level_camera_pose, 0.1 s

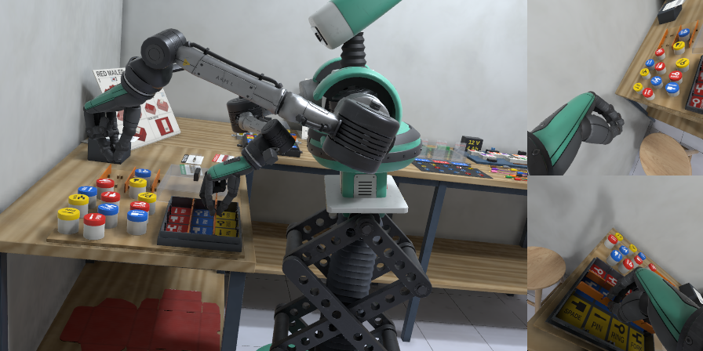R -57 427 1129, -9 100 -2, -99 -9 -5, 0, tips 15 39 124, 24 53 125, 6 53 125, -10 43 56, -22 42 51. L -230 252 884, -1 100 0, 86 1 -51, 0, tips 16 -42 124, 24 -51 125, 7 -51 125, -10 -41 60, -22 -40 54. Camera 1298, 4 28 96, 99 -13 0
R486607532491600498401491495000t500500500i500500500m500500500r500500500l500500500 L443563471499600500586501449000t500500500i500500500m500500500r500500500l500500500

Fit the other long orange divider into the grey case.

R486607533491600498401490495000t502513495i499493497m500494497 Lt501497499i499502499m499502499r500500499l501500500
